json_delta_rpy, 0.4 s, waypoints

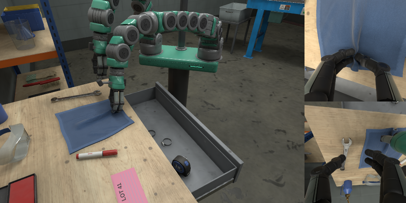R 727 -254 275, 26 -12 -96, 63 77 7, 46, tips 0 -32 145, 12 31 147, -12 31 147. L 834 -135 171, 38 -2 -92, -62 -75 -24, 1, tips 0 9 142, 12 -9 145, -12 -10 145. Camera 1422 225 694, -77 -25 -59, -29 96 -3

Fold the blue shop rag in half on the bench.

{"right": {"thumb": {"thumb_x": 0.0, "thumb_y": -0.4, "thumb_z": 0.3}, "index": {"index_x": 0.0, "index_y": -0.2, "index_z": 0.3}, "middle": {"middle_x": 0.0, "middle_y": -0.2, "middle_z": 0.3}}, "left": {"position": {"x": -2.4, "y": 2.0, "z": 1.2}, "grip": 0.00, "thumb": {"thumb_x": 0.0, "thumb_y": -4.8, "thumb_z": -0.8}, "index": {"index_x": 0.0, "index_y": 5.5, "index_z": -1.4}, "middle": {"middle_x": 0.0, "middle_y": 6.2, "middle_z": -1.6}}}
